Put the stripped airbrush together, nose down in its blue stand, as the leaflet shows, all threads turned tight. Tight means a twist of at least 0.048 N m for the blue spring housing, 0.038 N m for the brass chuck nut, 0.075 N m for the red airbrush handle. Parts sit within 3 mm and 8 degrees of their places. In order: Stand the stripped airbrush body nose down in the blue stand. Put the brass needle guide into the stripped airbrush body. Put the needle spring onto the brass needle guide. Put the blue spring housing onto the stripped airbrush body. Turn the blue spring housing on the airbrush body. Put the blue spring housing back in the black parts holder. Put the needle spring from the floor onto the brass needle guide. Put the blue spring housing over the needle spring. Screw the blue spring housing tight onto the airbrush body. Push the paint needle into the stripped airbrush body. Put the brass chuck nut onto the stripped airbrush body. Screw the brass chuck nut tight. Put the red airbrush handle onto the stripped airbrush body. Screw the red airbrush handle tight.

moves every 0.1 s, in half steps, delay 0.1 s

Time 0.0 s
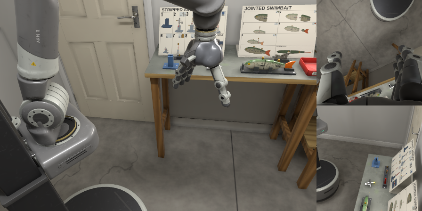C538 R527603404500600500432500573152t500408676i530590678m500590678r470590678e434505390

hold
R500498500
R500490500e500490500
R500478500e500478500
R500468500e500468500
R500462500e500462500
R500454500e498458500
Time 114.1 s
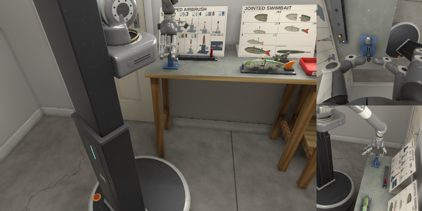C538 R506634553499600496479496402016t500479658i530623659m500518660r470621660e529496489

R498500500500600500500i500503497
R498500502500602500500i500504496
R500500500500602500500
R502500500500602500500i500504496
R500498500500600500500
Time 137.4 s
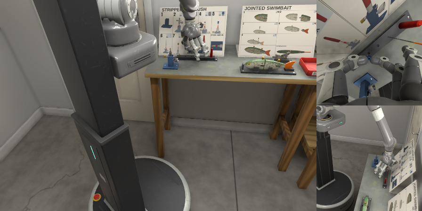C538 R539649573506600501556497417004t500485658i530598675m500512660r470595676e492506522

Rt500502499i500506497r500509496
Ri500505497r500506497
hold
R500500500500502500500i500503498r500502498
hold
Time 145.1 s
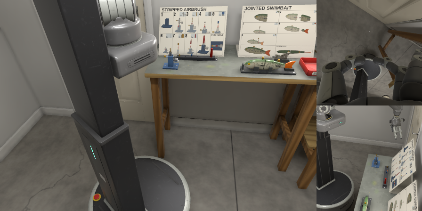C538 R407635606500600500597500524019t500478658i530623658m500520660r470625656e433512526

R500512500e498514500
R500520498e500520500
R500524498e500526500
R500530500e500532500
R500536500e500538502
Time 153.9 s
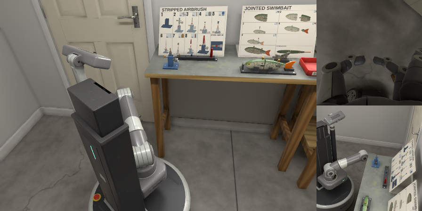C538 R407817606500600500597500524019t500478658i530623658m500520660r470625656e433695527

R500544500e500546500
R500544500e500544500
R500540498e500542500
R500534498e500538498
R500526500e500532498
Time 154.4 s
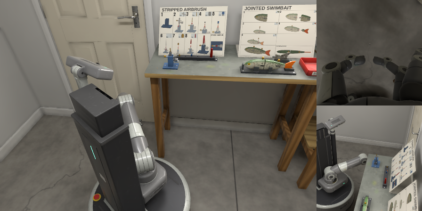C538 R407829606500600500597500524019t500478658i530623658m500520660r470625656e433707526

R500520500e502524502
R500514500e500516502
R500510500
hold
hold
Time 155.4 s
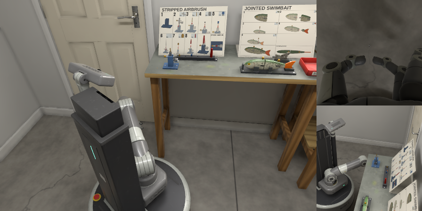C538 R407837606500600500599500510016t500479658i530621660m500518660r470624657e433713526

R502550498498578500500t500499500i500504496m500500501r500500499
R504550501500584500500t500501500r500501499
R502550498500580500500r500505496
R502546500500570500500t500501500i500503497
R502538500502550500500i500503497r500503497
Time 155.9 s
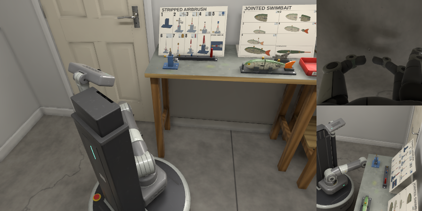C538 R408850605500600499580500440015t500480658i530619662m500518660r470623658e427723527

R500528500502532500500i500503497
R500520500500516500500i500506494
R502514500
R502508500
R500504500502500500500
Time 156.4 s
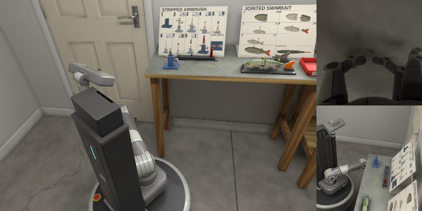C538 R408856606499600499565500424015t500480658i530619662m500518660r470625657e425729528

hold
hold
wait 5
R500504498
R500508498
R500514498
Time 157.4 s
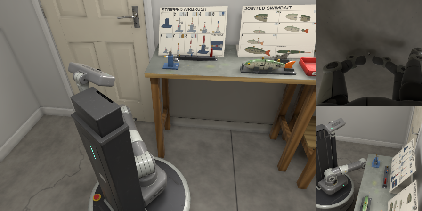C538 R408857605499600500565500424015t500480658i530619662m500518660r470625657e425729528

R502518500500500498500
R502520498
R500518498
R498514500
R500510500
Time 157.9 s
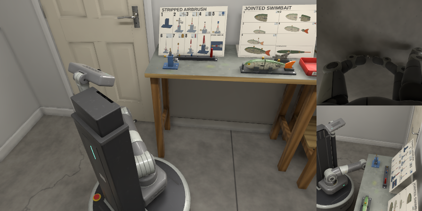C538 R409862605500600500565500424015t500480658i530619662m500518660r470625657e425733528

R500504500
R500502500
hold
Rt500504500m500495499
Rt500505500
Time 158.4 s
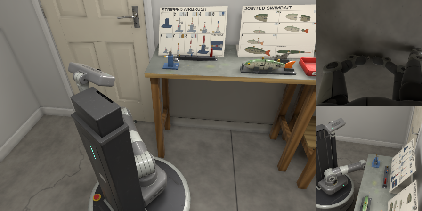C538 R408863605500600500565500424014t500480658i530619662m500518660r470625657e425735528

Rm500495500
Rt500504500m500495500
Rt500503500m500495500
Rt500504500m500495500
Rt500500499m500499499r500499501
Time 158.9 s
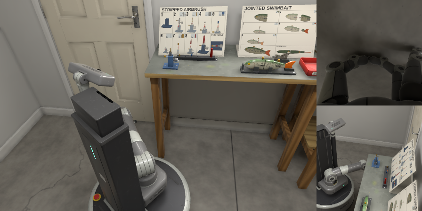C538 R408863605500600500565500424001t500486658i530619662m500511660r470625657e425735528

Rt500501498i500503497m500497497r500495505
Ri500499500r500493506
Rt500502499i500498502m500496499r500493506
Ri500499501r500493506
Rr500493505
Ri500500499m500497499r500495503
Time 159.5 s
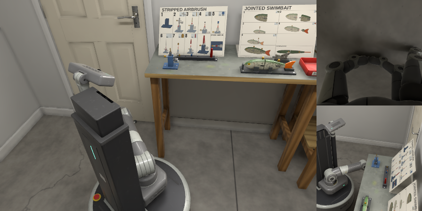C538 R408863605500600500565500424000t500486657i530614666m500509659r470617663e425734528

Ri500499501
R500500500i500499501r500495503
R500498500i500496503r500494504
R500492500i500499501r500494504
R500484500
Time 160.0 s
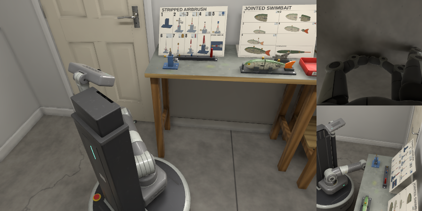C538 R408863605500600500565500424000t500486658i530613667m500509660r470609668e425734528

R500474502
R500466502
R500452500
R500438500
R498428500
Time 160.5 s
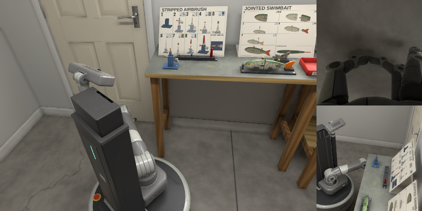C538 R409857605500600500565500424000t500486658i530613667m500509660r470606671e424727527

R498428500498500500500
R500434500
R502446500
R500466500
R500484500
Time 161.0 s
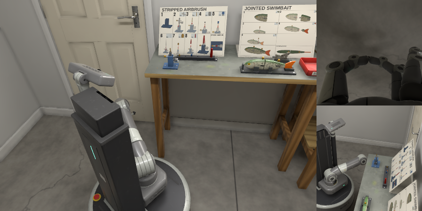C538 R408837605500600500565500424000t500486658i530613667m500509660r470606671e424714524

R500496500
R500496500
hold
hold
hold
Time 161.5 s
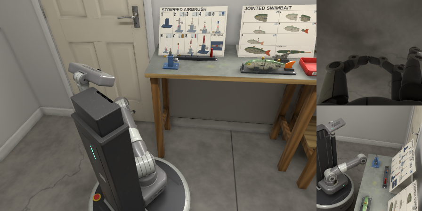C538 R408835605500600499565499424000t500486658i530613667m500509660r470606671e424713523

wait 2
R500498500
R500494500e508492503
R500486500e508486503
R500480502e502480500
R500476500e500476500
R500468500e500468500
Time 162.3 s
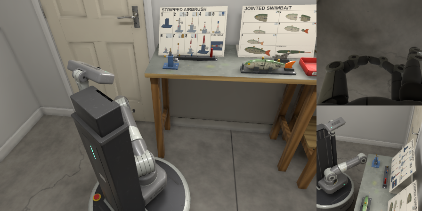C538 R408831605500600499565499424000t500486658i530613667m500509660r470606671e425710524

R500462500e500462500
R500456500e500456500
R500452500e500454498
R500448500e500452498
R500448500e500452498
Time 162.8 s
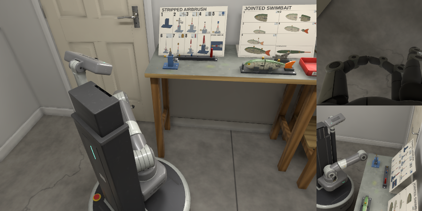C538 R408819605500600499565499424000t500486658i530613667m500509660r470606671e425699523

R500454500e500456500
R500458498e500458500
R500460498e500458500
R500458500e500458500
R500458500e500458500
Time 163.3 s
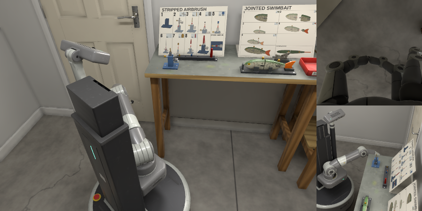C538 R408807605500600499565499424000t500486658i530613667m500509660r470606671e426686523

R500456500e500458500
R500460500e500460500
R500458500e500460500
R500458500e500460500
R500460500e500460500
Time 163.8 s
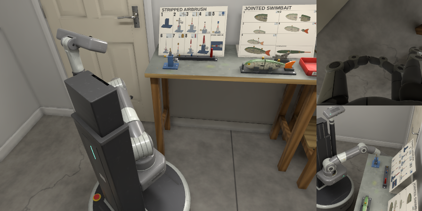C538 R408795605500600499565499424000t500486658i530613667m500509660r470606671e426675523

R500460500e498458500
R500458500e500458500
R500460500e500460500
R500458500e500458500
R500454500e500454498
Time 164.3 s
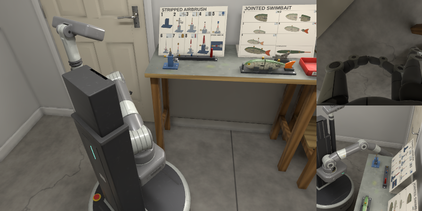C538 R409784605500600499565499424000t500486658i530613667m500509660r470606671e425664523

R500456500e500456500
R500458500e500456500
R500456500e500456500
R500452500e500454500
R500454500e500454500
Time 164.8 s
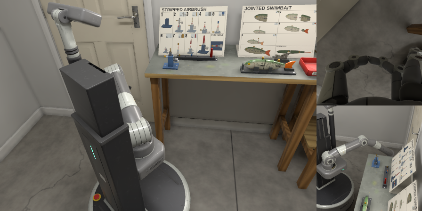C538 R408771605500600499565499424000t500486658i530613667m500509660r470606671e425651523

R500456500e500456500
R500454500e500456500
R500456500e500456500
R500454500e500456500
R500458498e500456500
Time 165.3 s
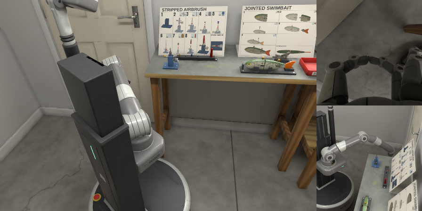C538 R408759605500600499565499424000t500486658i530613667m500509660r470606671e425639523

R500456500e500456500
R500456500e500458500
R500458500e500460500
R500460500e500460500
R500458500e500458500
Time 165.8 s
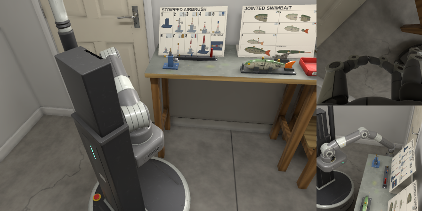C538 R408747605500600499565499424000t500486658i530613667m500509660r470606671e425627523

R500458500e500456500
R500462500e500460500
R500468500e500464502
R500472500e500470502
R500478500e500478500
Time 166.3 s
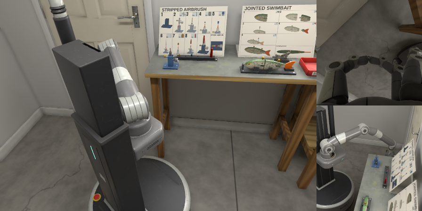C538 R408737605500600499565499424000t500486658i530613667m500509660r470606671e425616524

R500486500
hold
hold
hold
hold
R500494498e500492500
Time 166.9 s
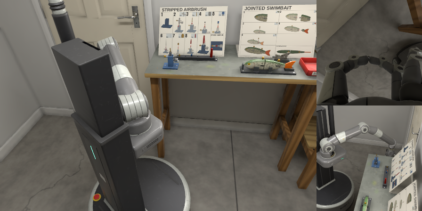C538 R408735605500600499565499424000t500486658i530613667m500509660r470606671e425613524

R500488498e500486500
R500480500e500480500
R500476500e500476500
R500470500e500470500
R502464500e500464500
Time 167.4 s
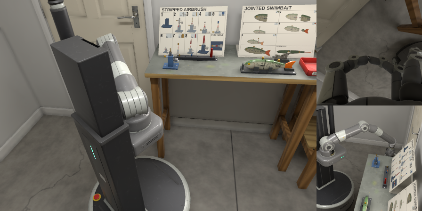C538 R408730605500600499565499424000t500486658i530613667m500509660r470606671e425609524

R502458500e500458500
R500452500e500454500
R498448500e500452498
R500446500e500450498
R500450500e500452498
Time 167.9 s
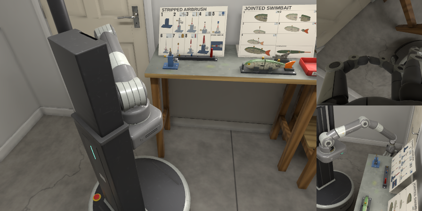C538 R408717605500600499565499424000t500486658i530613667m500509660r470606671e425597523

R500454500e500456500
R500458498e500458500
R500458498e500458500
R500458500e500458500
R500456500e500458500
